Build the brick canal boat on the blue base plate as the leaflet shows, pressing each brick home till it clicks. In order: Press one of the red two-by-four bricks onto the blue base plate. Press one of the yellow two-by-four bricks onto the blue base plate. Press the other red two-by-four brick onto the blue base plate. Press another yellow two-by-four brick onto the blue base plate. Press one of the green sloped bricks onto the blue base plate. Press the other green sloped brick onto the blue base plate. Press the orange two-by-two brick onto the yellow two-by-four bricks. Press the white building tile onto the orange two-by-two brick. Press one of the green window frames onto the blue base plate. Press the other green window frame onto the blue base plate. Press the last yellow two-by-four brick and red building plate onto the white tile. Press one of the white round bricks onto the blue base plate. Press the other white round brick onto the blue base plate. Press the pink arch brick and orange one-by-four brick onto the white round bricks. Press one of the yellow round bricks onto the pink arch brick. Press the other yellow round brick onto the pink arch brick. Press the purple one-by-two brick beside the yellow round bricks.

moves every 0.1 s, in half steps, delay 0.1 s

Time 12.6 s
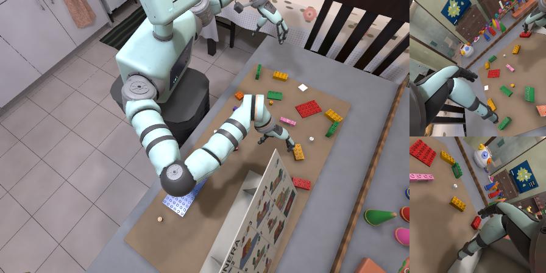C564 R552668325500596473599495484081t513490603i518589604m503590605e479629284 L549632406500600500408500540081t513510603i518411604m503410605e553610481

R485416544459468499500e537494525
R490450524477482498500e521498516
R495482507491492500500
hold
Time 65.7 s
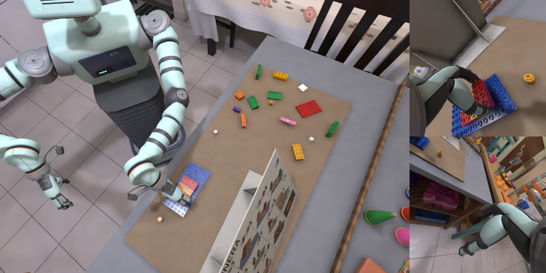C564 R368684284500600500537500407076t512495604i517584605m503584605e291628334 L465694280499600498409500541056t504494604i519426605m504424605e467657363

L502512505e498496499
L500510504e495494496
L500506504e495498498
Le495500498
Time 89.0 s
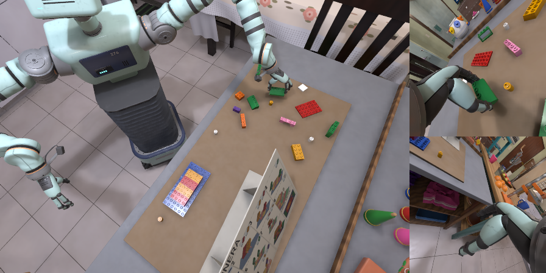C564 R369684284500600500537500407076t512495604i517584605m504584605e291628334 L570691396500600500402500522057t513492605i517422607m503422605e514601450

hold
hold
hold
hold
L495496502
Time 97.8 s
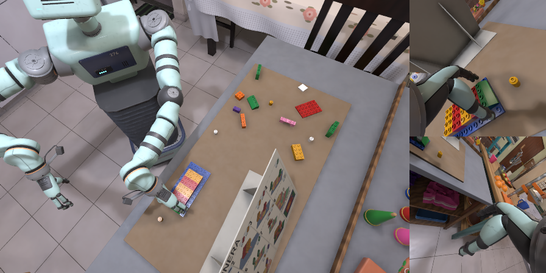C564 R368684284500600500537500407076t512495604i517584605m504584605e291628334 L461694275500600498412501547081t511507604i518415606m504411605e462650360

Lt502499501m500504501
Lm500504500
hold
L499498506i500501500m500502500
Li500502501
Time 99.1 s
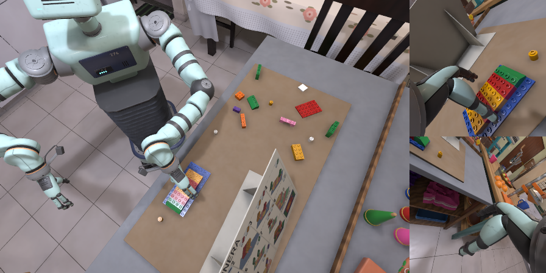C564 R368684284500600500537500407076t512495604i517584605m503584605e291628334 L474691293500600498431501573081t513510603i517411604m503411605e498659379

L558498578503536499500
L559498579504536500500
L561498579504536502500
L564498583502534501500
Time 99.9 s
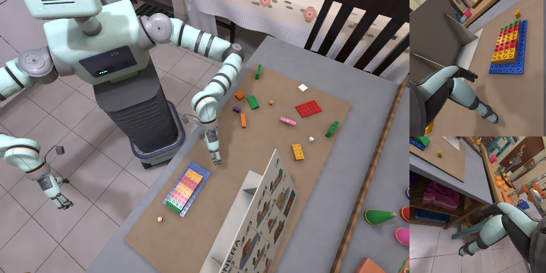C564 R369684284500600500537500407076t512495604i517584605m504584605e291628334 L501691328500600500470500595081t513510603i517411604m503411605e524653422

L563496585
L563498585
L563496585
L563494585
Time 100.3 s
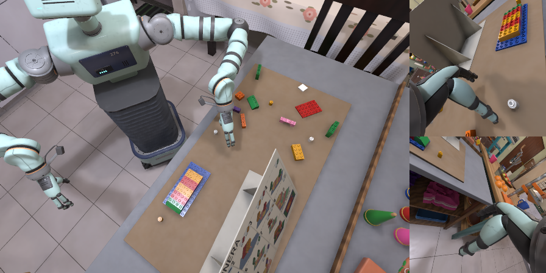C564 R369684284500600500537500407076t512495604i517584605m504584605e291628334 L515691347500600500471500596081t513510603i517411604m503411605e525639444

L561494584
L559494585
L557494584
L557490584499500502500e451390498
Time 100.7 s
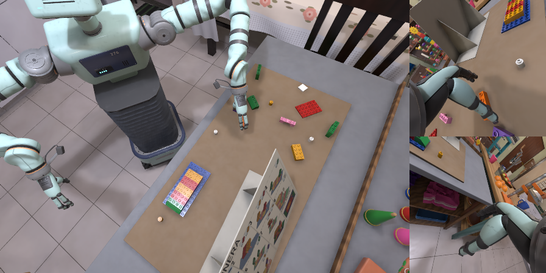C564 R369684285500600500537500407076t512495604i517584605m504584605e291628334 L527691363500600500471500596081t513510603i517411604m503411605e520617453

L559488585500500500500
L563490586
L548502574500500500500
L527518549
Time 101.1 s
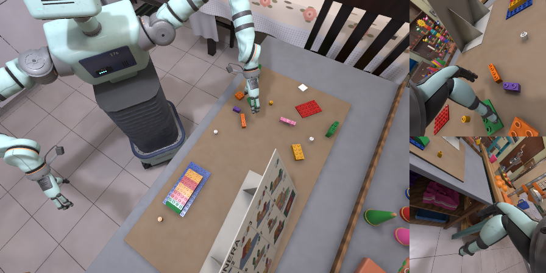C564 R368684284500600500537500407076t512495604i517584605m504584605e291628334 L542690383500600500471500596081t513510603i517411604m503411605e511602460

L511522525
hold
hold
hold
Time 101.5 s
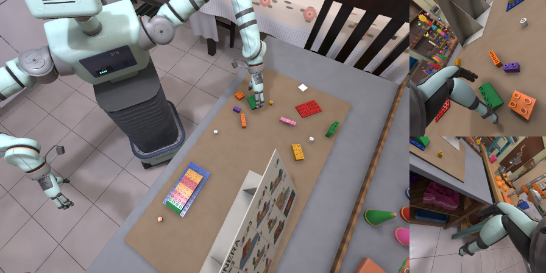C564 R369684284500600500537500407076t512495604i517584605m504584605e291628334 L544693388500600500471500596081t513510603i517411604m503411605e512604461

hold
hold
hold
L498498499
hold
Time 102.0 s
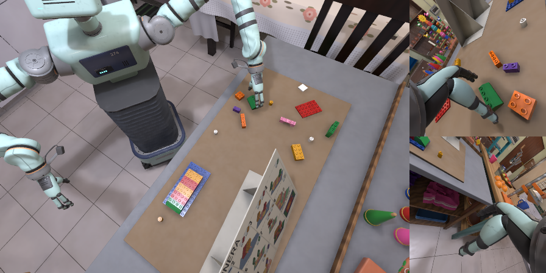C564 R369684284500600500537500407076t512495604i517584605m504584605e291628334 L544693388500600500471500596081t513510603i517411604m503411605e512604461

L498496499
hold
hold
L502508505t500497501i500502501m500502500
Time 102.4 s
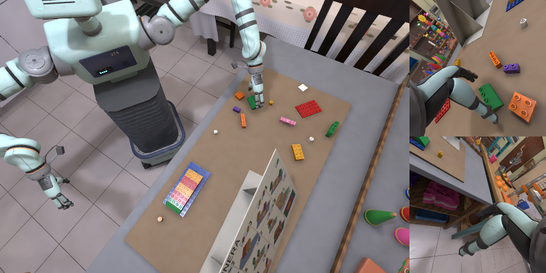C564 R369684284500600500537500407076t512495604i517584605m504584605e291628334 L544693387500600500471500596081t513510603i517411604m503411605e512604460

L504520506t500494501i500505501m500505500
L503526503t500494501m500505500
L501526503t500494500i500505500m500505500
L499514502498498499500t500495500i500504500m500505500
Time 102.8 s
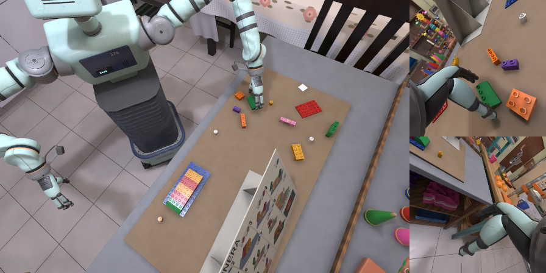C564 R369684284500600500537500407076t512495604i517584605m504584605e291628334 L545698387500600500471499596076t513504605i517417605m504415605e515607459

Lt500495500i500504500m500505500
L498496504t500495500i500504500m500505500
Lt500495500i500504500m500505500
Lt500495500i500504500m500505500
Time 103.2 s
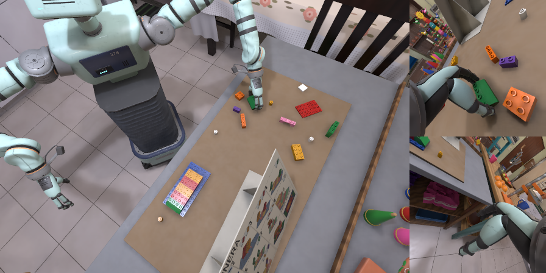C564 R369684284500600500537500407076t512495604i517584605m504584605e291628334 L545700387500600500470500595064t513498604i517422605m504422605e515607459

Lt500498500i500504500m500505500
L499492502t500492500i500504500m500502500
L499486502t501473498i500515500m500508500
L498480504t503457490i500526497m500513498
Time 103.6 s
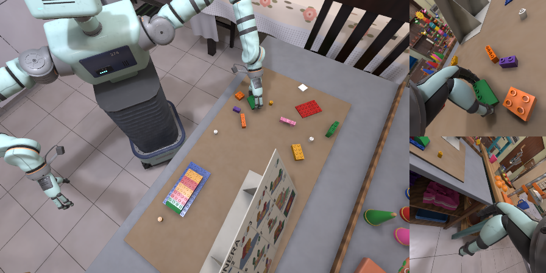C564 R369684284500600500537500407076t512495604i517584605m504584605e291628334 L545699387500600500470500595060t513497604i517424605m504424605e514606459

L498472504t504454486i500530495m500517497
L499464502t504454486i499532495m500518497
L499462502m500519497
L499474502t503455485i499532494
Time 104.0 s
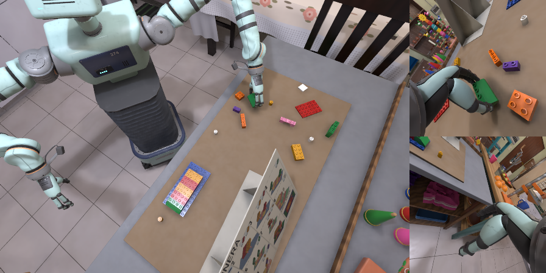C564 R369684284500600500537500407076t512495604i517584605m504584605e291628334 L545693387500600500470500595057t513494605i517424605m503424605e512603461

L499488502
hold
hold
Lt504454486
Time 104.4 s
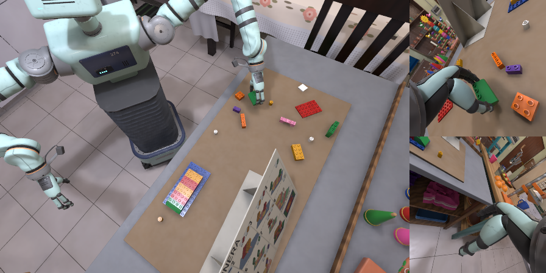C564 R369684284500600500537500407076t512495604i517584605m504584605e291628334 L545691387500600500470500595057t513494605i517425605m503424605e511603461

hold
Lt503454485
Lt502454485
Lt501454485
Lt501453485
hold
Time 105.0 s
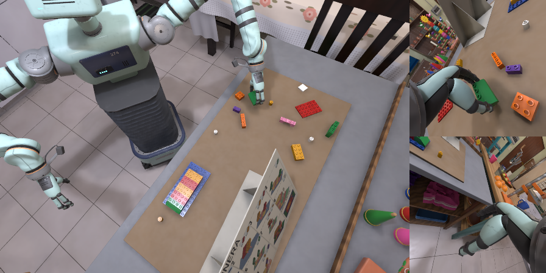C564 R369684284500600500537500407076t512495604i517584605m504584605e291628334 L545691387500600500470500595057t511494605i517425605m503424605e511603461

hold
hold
L496476500500506500500
L490458493500514500500
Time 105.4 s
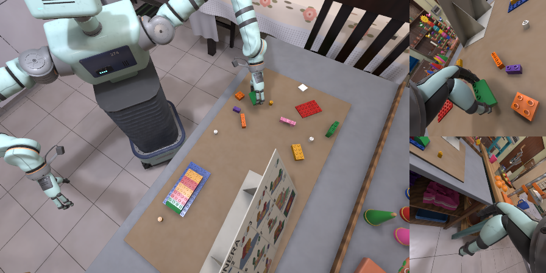C564 R369684284500600500537500407076t512495604i517584605m503584605e291628334 L545691387500600500471500596057t509494604i517425605m503424605e511602462

L473460477500524500500
L456472461500532500500
L448484453500534500500
L447492451500536500500
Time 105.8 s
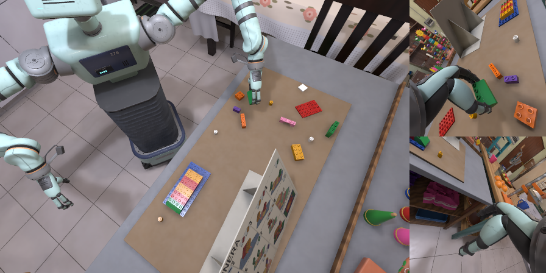C564 R369684284500600500537500407076t512495604i517584605m504584605e291628334 L538684381500600500490500600057t509494604i517425605m503424605e512604462

L447496451500536500500
L447496453499536502500
L447496453499536502500
L447496451500536500500
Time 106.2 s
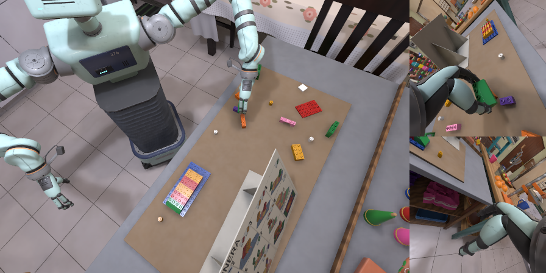C564 R369684284500600500537500407076t512495604i517584605m504584605e291628334 L526683370500600500518500598057t509494604i517425605m503424605e517611457

L447498451500534500500
L449496451499534502500
L460498463500528500500
L474500475498520499500
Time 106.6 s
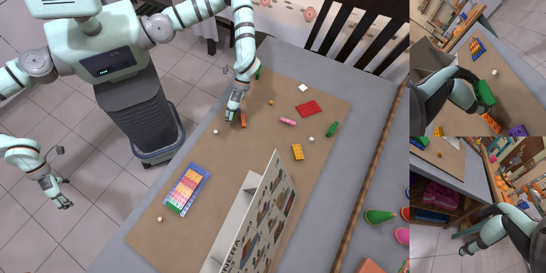C564 R369684284500600500537500407076t512495604i517584605m504584605e291628334 L515683359500600501543499590057t509494604i517425605m503424605e522620448

L487500490
hold
L499498502
L499498502
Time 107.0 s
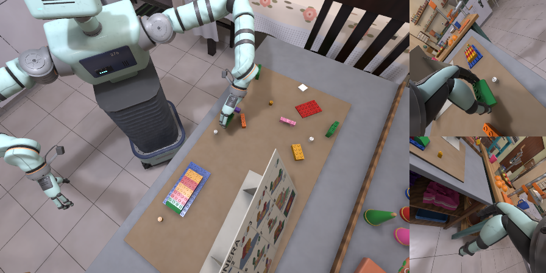C564 R369684284500600500537500407076t512495604i517584605m504584605e291628334 L513684357500600500548500588057t509494604i517425605m503424605e523622447

hold
hold
B504501500
B515504500
B530509500
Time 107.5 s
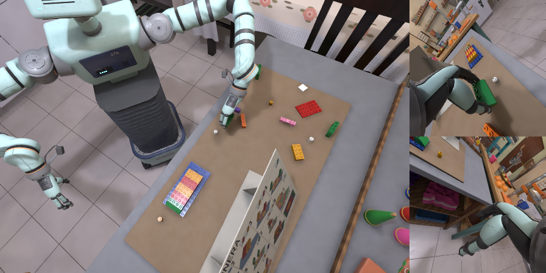C564 R369683283500600499537499407076t512495604i517584605m503584605e293628332 L514683355500600500548500588057t509494604i517425605m503424605e525622444

B542512500
B547513501
B544513501
L498492505500502500500 B535511500
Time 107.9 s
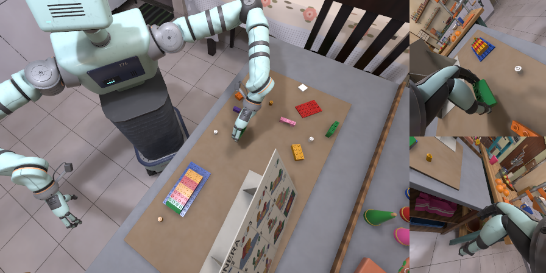C564 R384685265499600501538501407076t512495604i517584605m504584605e305628316 L528685337499600501548500588057t509494604i517425605m503424605e537622429

B521506500
hold
L490490509
hold
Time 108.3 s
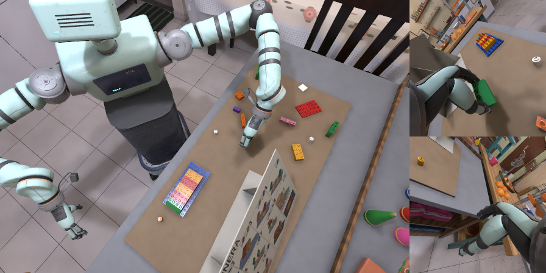C564 R386684263500600500538500407076t512495604i517584605m503584605e308627312 L530684335500600500549500587057t509494604i517425605m503424605e540621425

hold
hold
hold
hold
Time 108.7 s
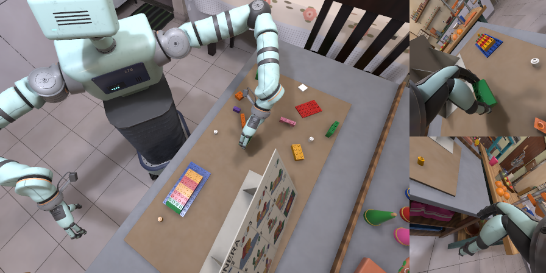C564 R386685262500600500538500407076t512495604i517584605m503584605e308628312 L531684334500600501549500587057t509494604i517425605m503424605e540622424

hold
hold
hold
L493492497500510500500
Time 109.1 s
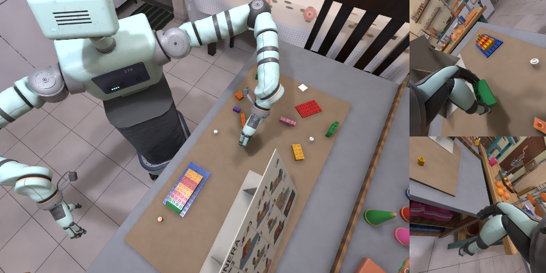C564 R386684262500600500538500407076t512495604i517584605m504584605e308628312 L530684335500600500549500587057t509494604i517425605m503424605e540622424

L484484493500520500500
L471482487500530500500
L462484483498536499500
L457486479498538499500
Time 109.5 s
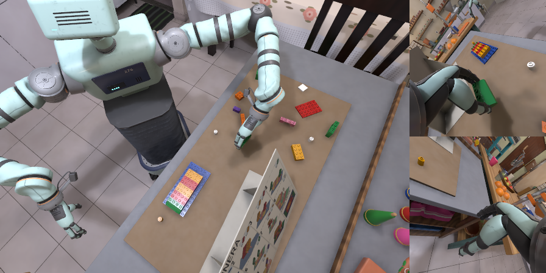C564 R386684262500600500538500407076t512495604i517584605m504584605e308628312 L526682332500600500563500577057t509494604i517425605m503424605e541624421

L455488478500538500500
L455492478500538500500
L457494479498538499500
L456494481498536499500
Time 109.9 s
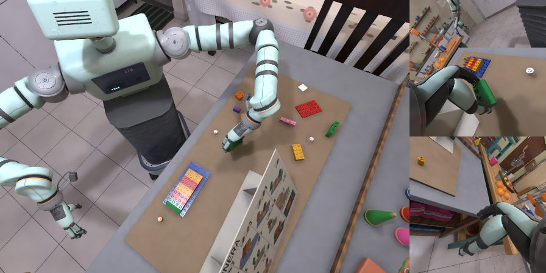C564 R386684262500600500538500407076t512495604i517584605m504584605e308628312 L517680327500600500583500556057t509494604i517425605m503424605e543630412

L458494482500536500500
L459496480500538500500
L459498480498538499500
L457498479497538501500
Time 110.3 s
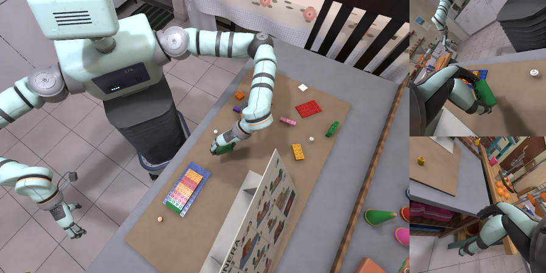C564 R386684262500600500538500407076t512495604i517584605m504584605e308628312 L506680322500600499597500526057t509494604i517425605m503424605e542637397

L458498482498538499500
L458498482500536500500
L459500480500536500500e478508436
L457502479498538499500
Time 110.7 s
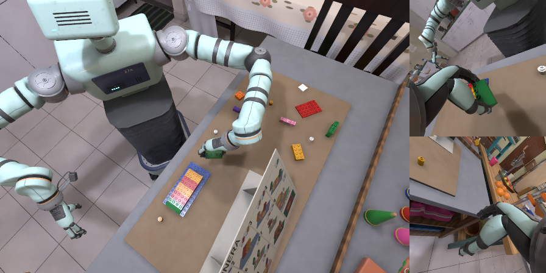C564 R386684262500600500538500407076t512495604i517584605m504584605e308628312 L497680317500600499600500498057t509494604i517425605m503424605e538639384

L457504479497538501500
L459508480497538501500
L460512482498536499500
L465518485498536499500
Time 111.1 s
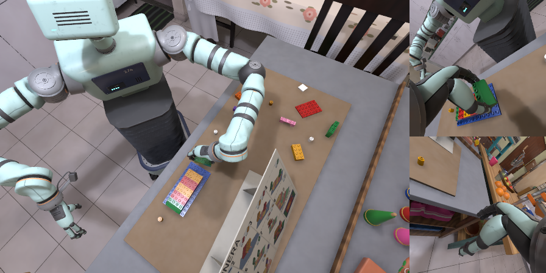C564 R386684262500600500538500407076t512495604i517584605m504584605e308628312 L488682312499600497595500469057t509494604i517425605m503424605e532642372

L471526487500536500500
L482534492500526500500
L494536499498514499500
L500520504
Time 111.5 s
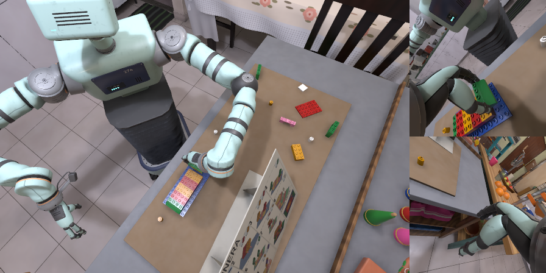C564 R386684262500600500538500407076t512495604i517584605m504584605e308628312 L484690310498600498587500450057t509494604i517425605m503424605e526646365

L500504504
L499498502500500500500
hold
hold
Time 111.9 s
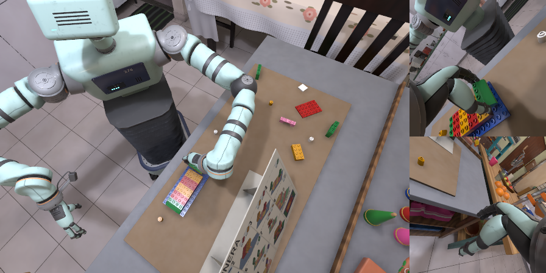C564 R386684262500600500538500407076t512495604i517584605m504584605e308628312 L483691310498600498587500450057t509494604i517425605m503424605e526647365

L504500502
L506504501502498501500
L506508501
L502510501
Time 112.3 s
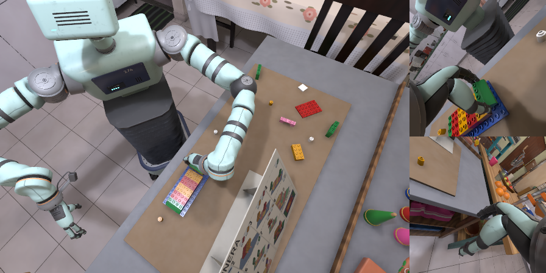C564 R386684262500600500538500407076t512495604i517584605m503584605e308628312 L484692309498600499587501451057t509494604i517425605m503424605e526648365

L498510499
L498510499
L498510499
L499510502
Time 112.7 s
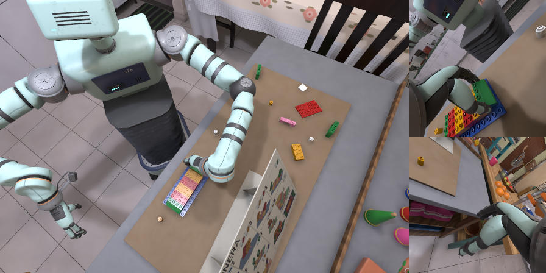C564 R386684262500600500538500407076t512495604i517584605m504584605e308628312 L484695309498600499587501451057t509494604i517425605m503424605e525650364

L501510503
L501508503
L499504502
hold
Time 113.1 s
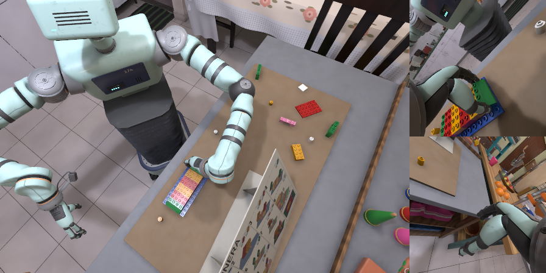C564 R386684262500600500538500407076t512495604i517584605m503584605e308628312 L484697309498600498587501451057t509494604i517425605m503424605e525651364

hold
hold
L501504503
L501510503
L501514503
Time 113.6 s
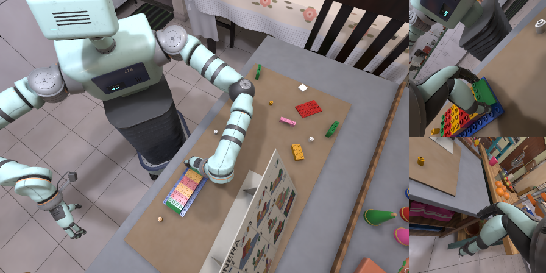C564 R386684262500600500538500407076t512495604i517584605m504584605e308628312 L484698309498600498587501451057t508494604i517425605m503424605e525651364

L501520503
L501524503
L501526503
hold
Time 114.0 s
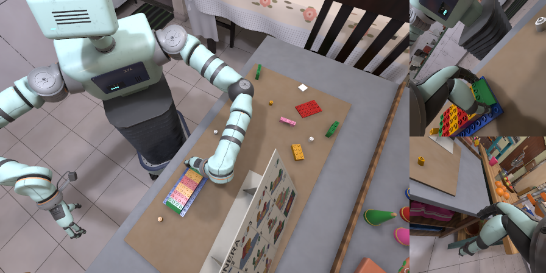C564 R386684262500600500538500407076t512495604i517584605m503584605e308628312 L484699309498600498587501451057t508495604i517426605m503424605e525652365

hold
hold
L503514503t505475497i500516499m500509499
L501506503500500500500t499500500i500501500m500501500
L501502503t500501500i500499500m500499500
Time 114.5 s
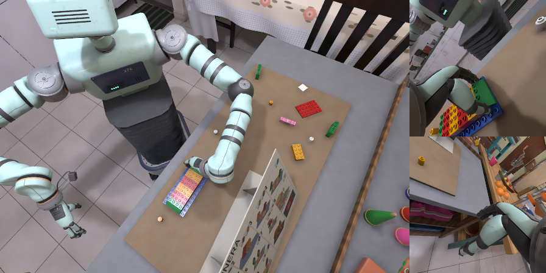C564 R386684262500600500538500407076t512495604i517584605m504584605e308628312 L484699309498600498587501451058t508495604i517426605m503424605e525652365

L503498503t499501500i500499500m500499500
Lt500501500i500498500m500498500
L500494504t500502499i500498500m500498500
L498488504t502508499i500492500m500492500
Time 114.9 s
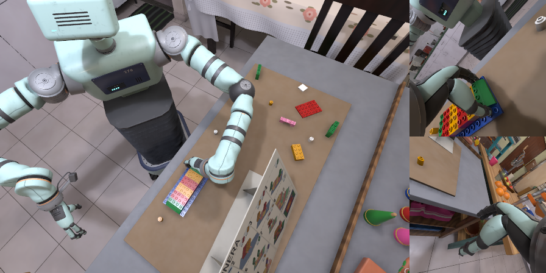C564 R386684262500600500538500407076t512495604i517584605m504584605e308628312 L484699309498600498587501451063t508498604i517423605m503422605e525652365

L498480504t503511500i500492501m500489501
L500472504t504507500i500494500
L499468502t503501501m500497500
L499478502i501501500m500502499
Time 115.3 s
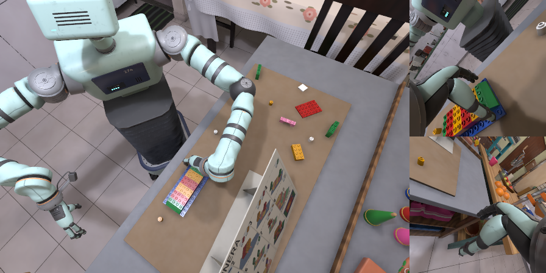C564 R386684262500600500538500407076t512495604i517584605m503584605e308628312 L484695309498600498587501451081t511508604i517414605m503412606e526650365

Li501502500m500504499
Lm500504500
Lt501499500
hold
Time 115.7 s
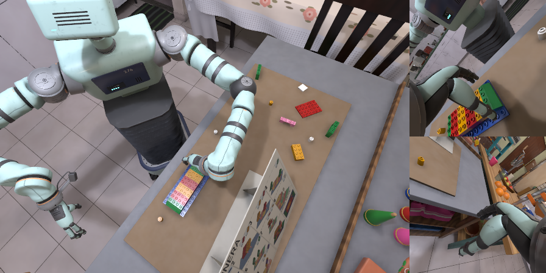C564 R386684262500600500538500407076t512495604i517584605m504584605e308628312 L484693309498600498587501451077t512506605i518417605m503415605e526649365

hold
L501498503
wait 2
L501482507500496500500
L506466516500490500500
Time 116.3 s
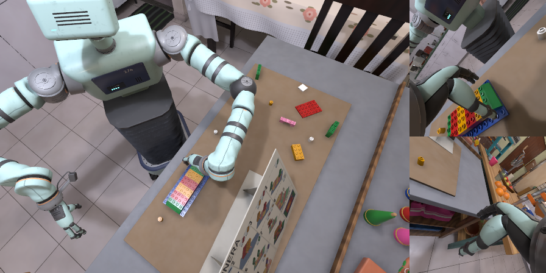C564 R386684262500600500538500407076t512495604i517584605m503584605e308628312 L484693309498600498587501451076t513505604i518417605m503416605e527648366

L520472533500480500500
L536486548501470498500
L547492551503468499500
L554490546502468501500
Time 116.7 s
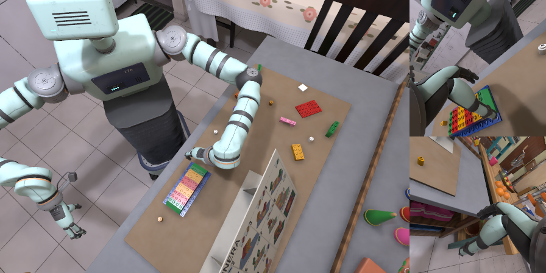C564 R386684262500600500538500407076t512495604i517584605m504584605e308628312 L490688317499600498595500468076t513505604i518417605m503416605e535645378

L557488540502466501500
L558486536503466499500e525474563
L562484534503468499500
L561482531503470499500
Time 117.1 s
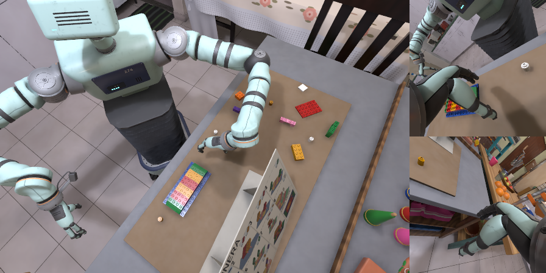C564 R386684262500600500538500407076t512495604i517584605m504584605e308628312 L503686325500600499600500493076t513505604i518417605m503416605e541640394

L549488524502476501500
L533496514502482501500
L516498507
hold
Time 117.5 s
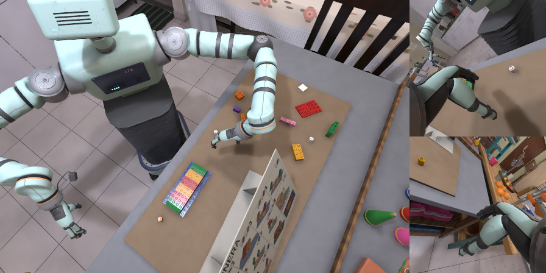C564 R386684262500600500538500407076t512495604i517584605m503584605e308628312 L512684329500600500600500510076t513505604i518417605m503416605e542637401

hold
hold
B500500501
B497498510
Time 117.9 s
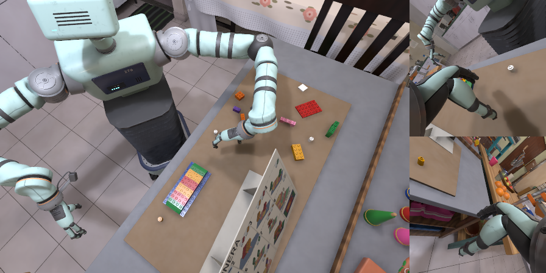C564 R386684262500600500538500407076t512495604i517584605m503584605e308628312 L513684329500600500600500510076t513505604i518417605m503416605e542637401

B491496526
L498496505 B485493542
B481491554
B478489561
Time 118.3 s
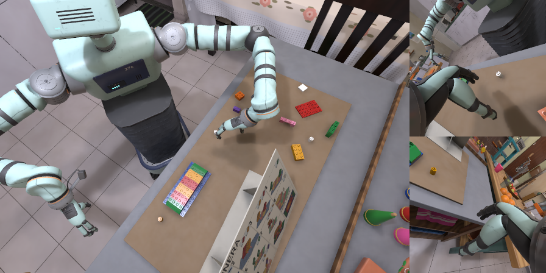C564 R399684265500600500548500412076t512495604i517584605m504584605e316628306 L517684347500600500598500521076t513505604i518417605m503416605e538637422

B478489561
B481491554
B486493541
B492496525
